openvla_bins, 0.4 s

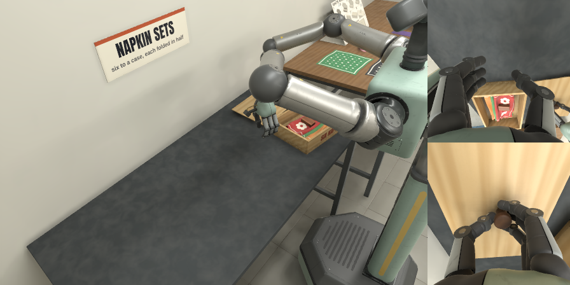R 285 -232 1635, 9 76 64, 79 34 -51, 16, tips 0 -13 143, 23 7 144, 0 22 148, -23 7 144. L 206 -57 1256, 9 76 65, -47 -54 70, 46, tips 0 33 145, 23 -31 147, 0 -31 147, -23 -31 147. Base. Camera 934, -9 -76 -64

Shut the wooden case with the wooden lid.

126 111 113 128 128 128 5 128 124 130 128 131 129 128 129 129 128 131 129 128 128 128 128 128 128 95 128 128 128 128 128 128 128 128 128 128 128 128 128 128 128
